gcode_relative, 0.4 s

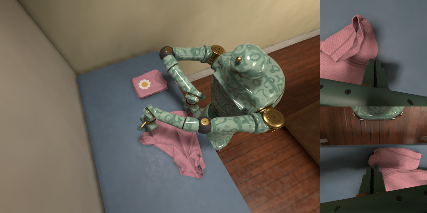R 383 -44 41, 0 0 -100, -21 98 0, 3. L 686 -38 18, 23 8 -97, 28 -96 -1, 2. Base. Camera 711 296 971, -16 -43 -89, -92 39 -2

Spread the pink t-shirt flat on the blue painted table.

T1 G91 G1 X0.9 Y-3.6 Z33.0 A0.0 B-0.1 C-5.2 S5.2
T2 G91 G1 X-1.0 Y9.2 Z45.2 A0.2 B0.4 C-7.1 S3.9
